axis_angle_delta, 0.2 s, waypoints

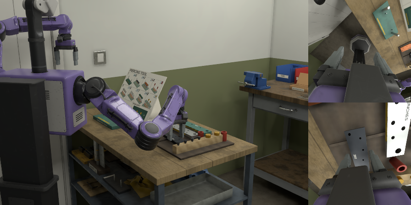R 314 -532 41, 5 5 -100, 70 -72 0, 59. L 461 90 361, 0 0 -100, 0 -100 0, 94. Base. Camera -1212 -800 621, 94 23 -26, 23 -97 -1

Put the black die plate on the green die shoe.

right position: 0.0 0.0 -0.8; rotation: -0.27 -0.96 -0.06 0.2
left position: 0.0 0.0 0.0
base: 0.0 0.0 0.0
